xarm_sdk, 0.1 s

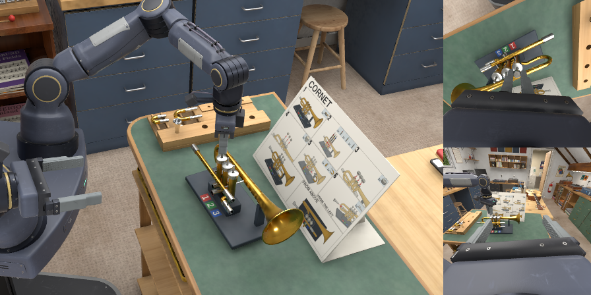R 292 -263 399, 86 48 -15, 50 -86 13, 110. L 532 108 191, 0 1 -100, -2 100 1, 16. Base. Camera 542 -982 1130, -1 76 -65, 99 7 7
right.set_servo_cartesian([292.0, -263.2, 398.5, 138.6, -78.7, 71.3])
right.set_gripper_position(850)
left.set_servo_cartesian([531.5, 108.3, 190.9, 179.6, 0.2, -178.7])
left.set_gripper_position(121)
base.move(0.0, 0.0, 0.0)

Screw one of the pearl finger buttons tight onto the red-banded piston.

right.set_servo_cartesian([291.9, -263.2, 398.6, 138.1, -78.7, 71.7])
left.set_servo_cartesian([531.3, 108.3, 191.0, 180.1, -0.1, -193.7])
left.set_gripper_position(57)
base.move(0.0, 0.1, 0.0)
